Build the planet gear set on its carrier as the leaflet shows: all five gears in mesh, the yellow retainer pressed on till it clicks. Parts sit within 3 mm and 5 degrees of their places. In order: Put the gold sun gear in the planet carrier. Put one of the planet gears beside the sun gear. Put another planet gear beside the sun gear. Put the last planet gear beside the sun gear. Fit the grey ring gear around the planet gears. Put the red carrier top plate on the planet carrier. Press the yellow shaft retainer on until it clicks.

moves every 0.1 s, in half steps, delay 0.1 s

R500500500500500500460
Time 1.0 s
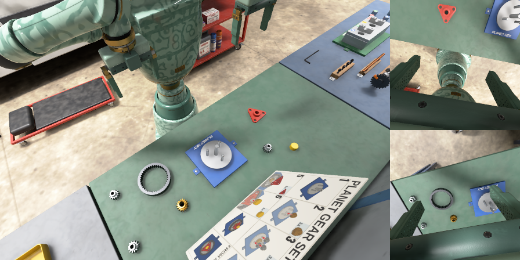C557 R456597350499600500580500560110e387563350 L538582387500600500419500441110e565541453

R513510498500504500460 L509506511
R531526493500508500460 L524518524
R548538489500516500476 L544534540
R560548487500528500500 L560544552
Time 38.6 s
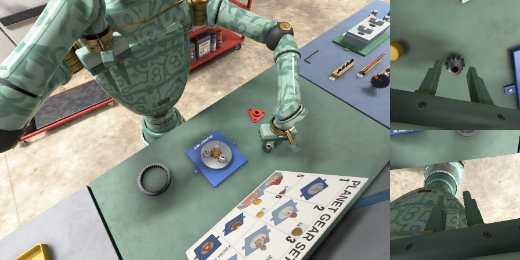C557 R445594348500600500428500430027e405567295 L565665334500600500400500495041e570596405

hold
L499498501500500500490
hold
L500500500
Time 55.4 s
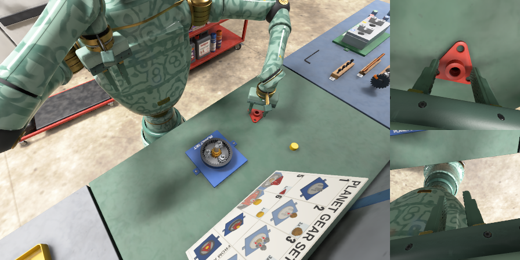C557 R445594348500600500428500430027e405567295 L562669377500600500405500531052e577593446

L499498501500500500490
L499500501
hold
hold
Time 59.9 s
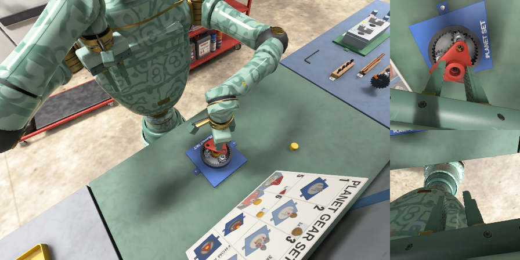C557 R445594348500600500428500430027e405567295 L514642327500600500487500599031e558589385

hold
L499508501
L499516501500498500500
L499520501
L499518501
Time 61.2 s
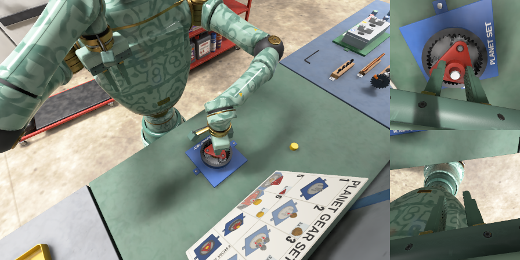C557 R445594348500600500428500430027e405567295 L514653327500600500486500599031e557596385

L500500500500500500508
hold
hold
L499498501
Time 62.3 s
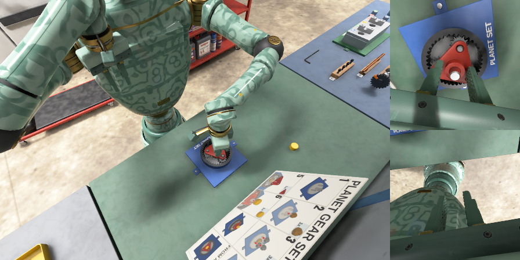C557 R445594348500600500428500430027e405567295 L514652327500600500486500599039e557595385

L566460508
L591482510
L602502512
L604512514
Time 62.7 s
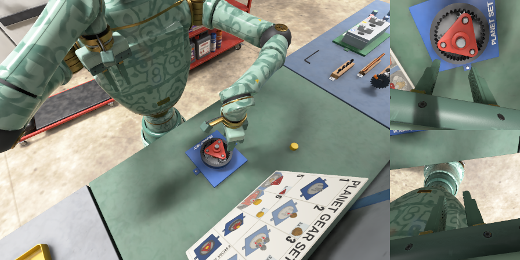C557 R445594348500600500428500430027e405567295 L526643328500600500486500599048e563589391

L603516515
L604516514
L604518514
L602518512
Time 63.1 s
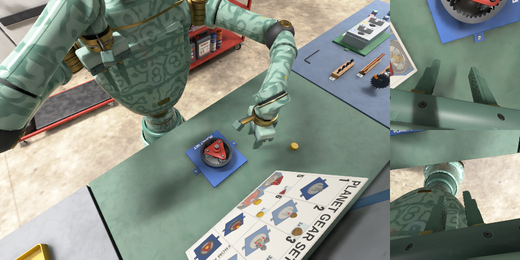C557 R445594348500600500428500430027e405567295 L548646331499600500486500599048e568592401

L604518514
L604516514
L602516512
L597516513
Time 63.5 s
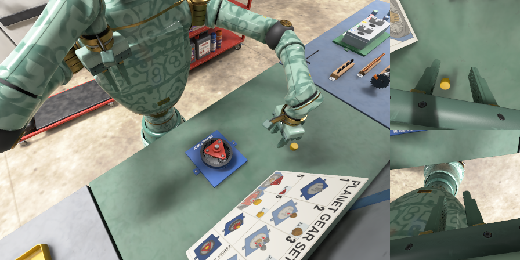C557 R445594348500600500428500430027e405567295 L571650334499600500486500599048e570595406

L585514510
L566510508
L543506504
L520502502
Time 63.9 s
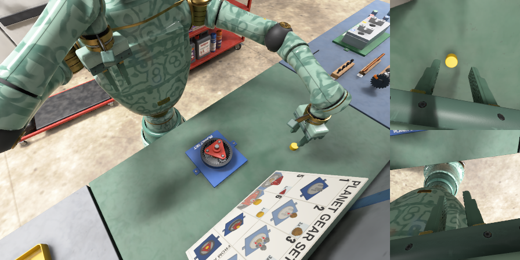C557 R445594348500600500428500430027e405567295 L590654336499600500486500599048e570597406

hold
L500498500501500499500
hold
hold
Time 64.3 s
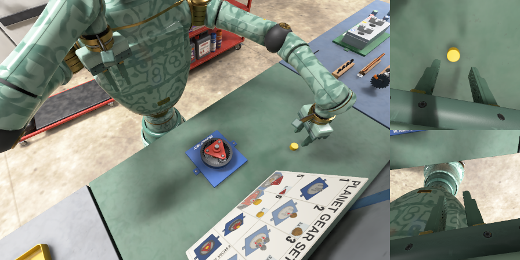C557 R445594348500600500428500430027e405567295 L592654336500600500486500599048e570597405

hold
hold
L499522499
L497544497
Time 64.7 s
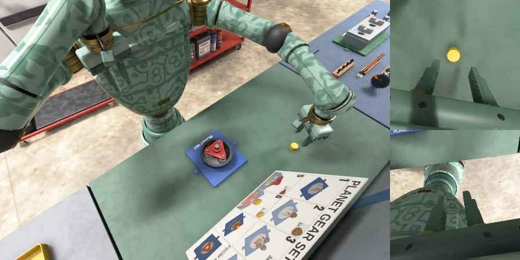C557 R445594348500600500428500430027e405567295 L592654336500600500486500599048e569597405

L497558497
L499560499
L500552500
L500536500
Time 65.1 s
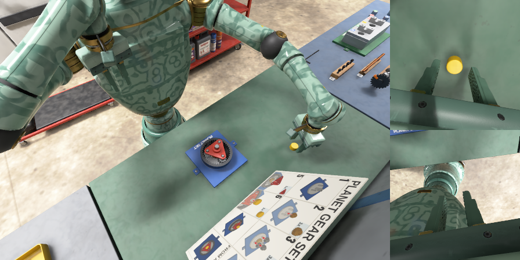C557 R445594348500600500428500430027e405567295 L592668335500600501486499599048e567603403

L499518501
hold
hold
L500498500500500500490
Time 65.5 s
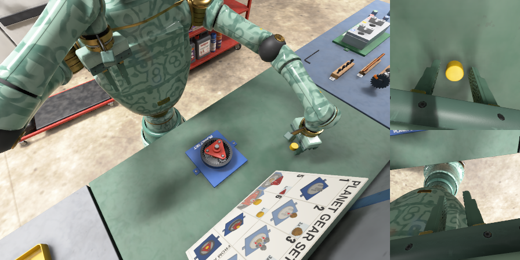C557 R445594348500600500428500430027e405567295 L592670335500600500486500599048e566605402

hold
L500500500
hold
hold
L499498501500500500462
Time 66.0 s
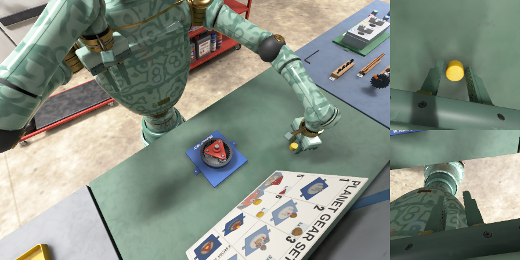C557 R445594348500600500428500430027e405567295 L592670335500600500486500599038e566605402

hold
hold
L500500500
hold
hold
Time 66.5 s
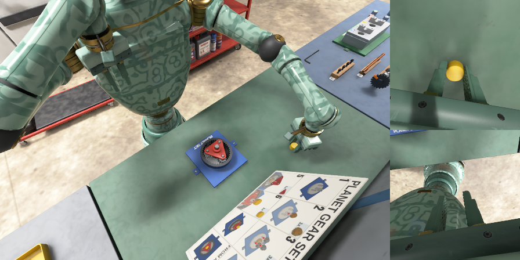C557 R445594348500600500428500430027e405567295 L592670335500600500486499599027e566605402

hold
L499470501
L497440500
L483414498
L463408496500500500500
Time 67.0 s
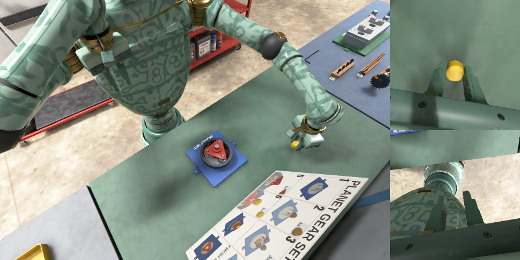C557 R445594348500600500428500430027e405567295 L592664335500600500486500599027e567602404

L436420493e515460513
L410444491e509466505
L395466488
L389480488
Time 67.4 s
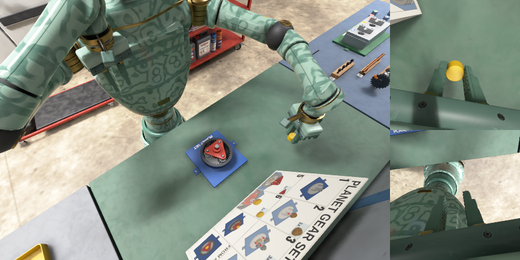C557 R445594348500600500428500430027e405567295 L576647334501600500486500599027e570593406

L386488488
L383488488
L383490488499500501500
L383490488
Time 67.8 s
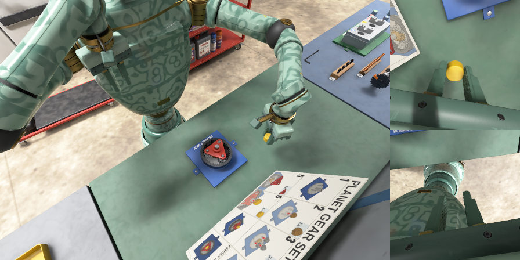C557 R445594348500600500428500430027e405567295 L555645331501600500486500599027e569592403

L386490488
L386490488
L393492489
L403492490
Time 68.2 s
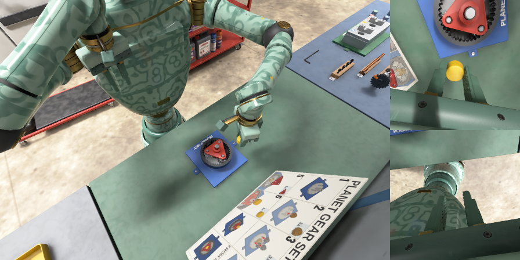C557 R445594348500600500428500430027e405567295 L531643329501600500486500599027e564590394

L425494494
L449494497
L474496498
hold
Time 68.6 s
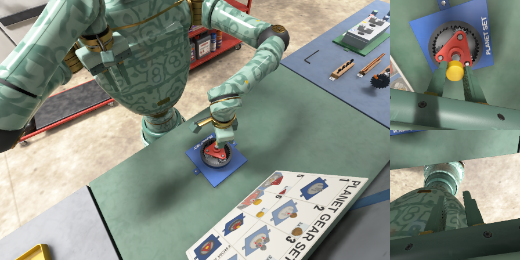C557 R445594348500600500428500430027e405567295 L515642327500600500486500599027e558588386

hold
hold
L499512501
L499522501
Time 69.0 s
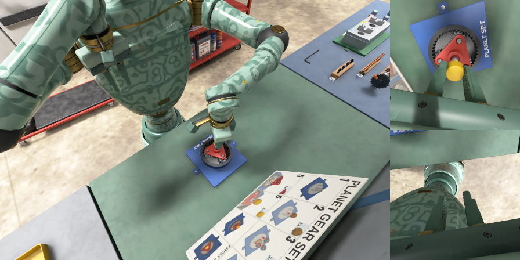C557 R445594348500600500428500430027e405567295 L514642327500600500486500599027e558588385

L500522500
L500516500
L499514501
L499514501
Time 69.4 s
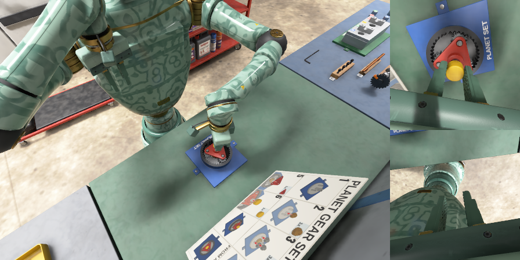C557 R445594348500600500428500430027e405567295 L514646327500600500486500599027e557591385

L499512501
L500512500
L500512500
L499512501
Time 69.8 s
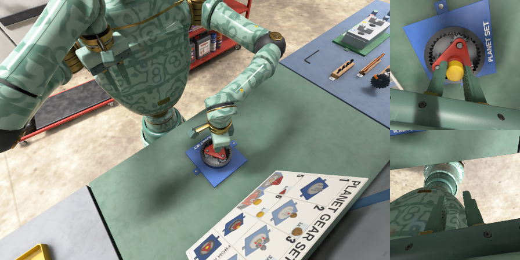C557 R445594348500600500428500430027e405567295 L514649327500600500486500599027e557593385

L499512501
L499516501
hold
hold
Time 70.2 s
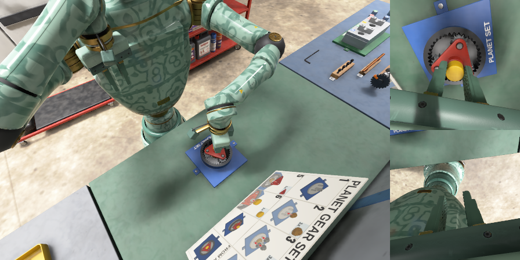C557 R444594348500600500428500430027e405567295 L514650327500600500486500599027e557593385

hold
L500510500
L500504500
L500500500
L500496500
hold
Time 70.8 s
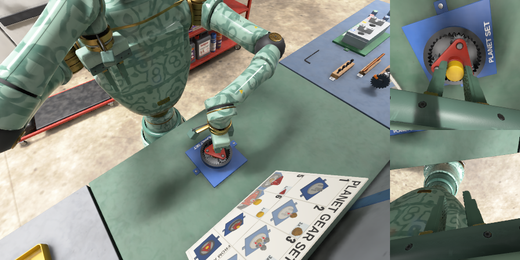C557 R445594348500600500428500431027e405567295 L514650327500600500486500599027e557593385

hold
L499498501
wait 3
L500498500500500500510
L500498500500500500508
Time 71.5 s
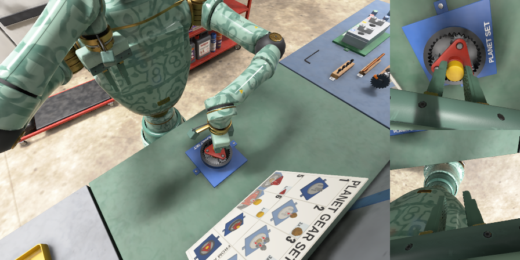C557 R445594348500600500428500430027e405567295 L514650327500600500486500599027e557593385

L499500501
hold
L499490501
L500468500
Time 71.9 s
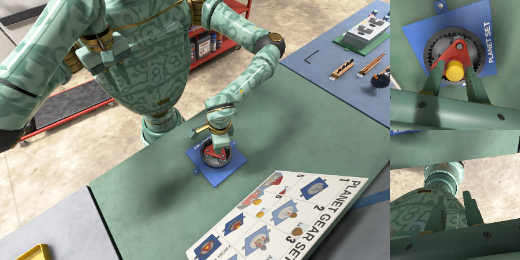C557 R445594348500600500428500430027e405567295 L514650327500600500486500599035e557593385

L500442500
L500420500
L500412500
L500416500
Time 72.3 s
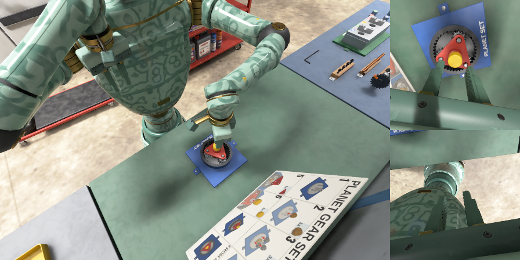C557 R445594348500600500428500430027e405567295 L514637327500600500486500599035e558586385

L500430500
L500448500
L500466500
L499484501
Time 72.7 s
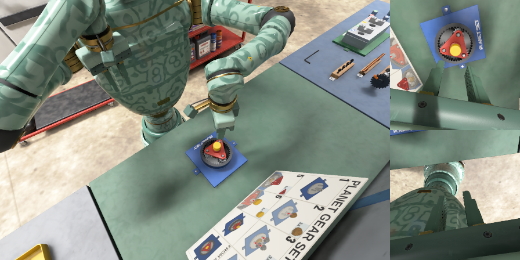C557 R445594348500600500428500430027e405567295 L514623327500600500486500599035e557574385

hold
hold
hold
hold
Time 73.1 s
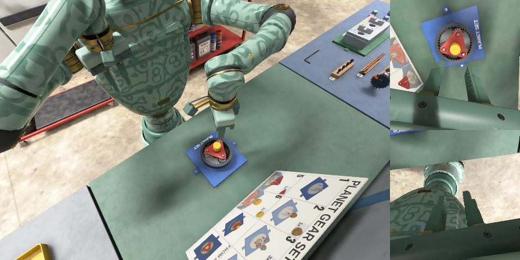C557 R445594348500600500428500430027e405567295 L514622327500600500486500599035e557573385

L500498500
hold
hold
hold
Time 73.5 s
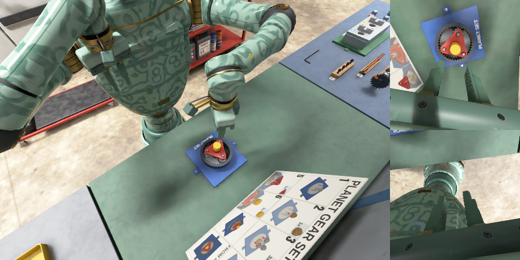C557 R445594348500600500428500430027e405567295 L514622327500600500486500599035e557573385

done
